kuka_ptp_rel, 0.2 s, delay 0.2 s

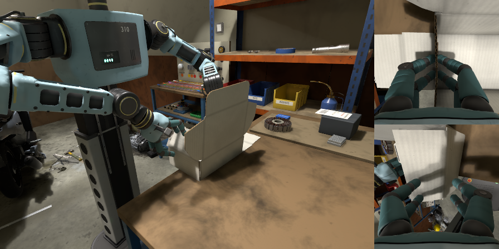R joints 79 53 -112 127 -113 29 -2, 356 -23 960, 12 66 -74, -13 -73 -67, 58, tips 19 -37 130, 19 37 131, -19 37 131, -19 -36 131. L joints 33 57 -62 119 -139 71 -42, 429 206 889, 30 -6 -95, -18 -98 0, 0, tips 17 7 131, 19 -7 129, -19 -7 129, -19 7 129. Torso joints 796. Base. Camera 742 -449 1257, -56 73 -39, 80 59 -6

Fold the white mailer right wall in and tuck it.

R: PTP_REL {A1 0.09, A2 0.01, A3 0.04, A4 0.01, A5 0.15, A6 0.06, A7 -0.06}
R: GRIP(58.9)
R: SET_thumb({thumb_x -0.1, thumb_y -0.3, thumb_z 1.0})
R: SET_ring({ring_x 0.0, ring_y -1.0, ring_z 0.2})
